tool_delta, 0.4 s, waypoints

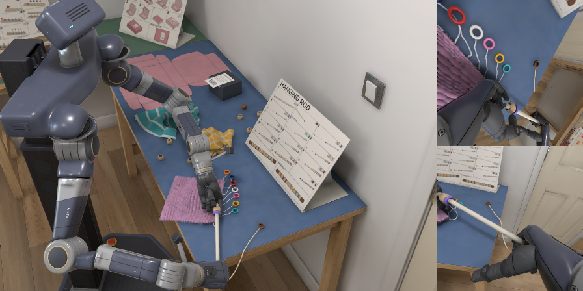R -37 1175 833, 0 90 43, 98 -7 16, 36, tips 60 -13 115, 21 42 62, 5 33 87, -10 37 59, -15 24 69. L -33 1110 1030, 7 9 -99, -28 -96 -10, 19, tips 16 -23 107, 17 -71 108, 6 -44 73, -10 -41 64, -22 -39 58. Base. Camera 1953, -1 63 78, 100 2 0

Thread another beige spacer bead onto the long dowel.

R500500500500500500499t500500501i500500500m500500501r499503498l502500499 L507498469506497501499t500500500i500500500m500500501r500500501l500500501 B500500500
